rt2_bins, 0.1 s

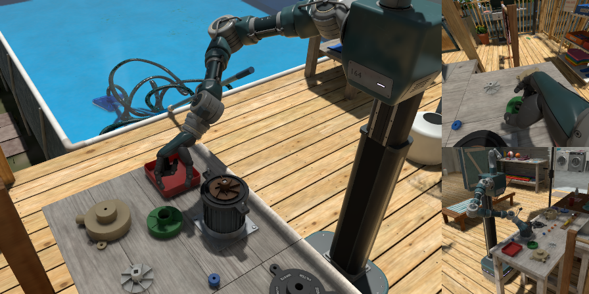R 587 -154 150, 29 58 -76, 90 -45 0, 32, tips 16 14 124, 15 79 125, 6 44 73, -10 40 65, -21 39 58. Base. Camera 907 528 856, -44 -65 -62, -82 57 0

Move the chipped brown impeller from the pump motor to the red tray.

0 113 135 137 128 128 137 186 127 129 128 128 127 128 128 128 128 128 128 128 128 128 129 128 128 128
